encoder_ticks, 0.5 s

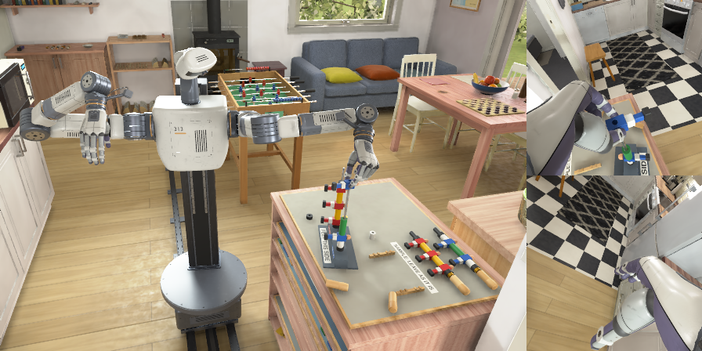R joints 116 73 -63 133 -81 104 -119, 360 -270 355, 0 0 -100, 100 0 0, 96, tips 15 -12 123, 21 106 124, 4 106 125, -13 107 122, -28 104 102. L joints 109 2 85 83 -60 -105 -59, 557 503 317, 16 -41 -90, -98 -20 -8, 5, tips 16 -33 124, 16 -60 125, 7 -45 63, -10 -43 56, -22 -42 51. Torso joints 644. Base. Camera 1567 101 932, -86 11 -49, 12 99 2
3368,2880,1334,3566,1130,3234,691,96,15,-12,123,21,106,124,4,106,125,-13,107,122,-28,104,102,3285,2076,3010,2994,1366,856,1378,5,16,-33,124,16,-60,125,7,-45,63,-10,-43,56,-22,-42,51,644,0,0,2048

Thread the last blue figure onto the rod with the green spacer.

3368,2880,1334,3566,1130,3234,690,96,15,-12,123,21,106,124,4,106,125,-13,107,122,-28,104,102,3310,2152,3220,2924,1249,917,1164,0,20,-60,113,21,-34,113,7,-45,63,-10,-43,56,-22,-42,51,644,0,0,2048
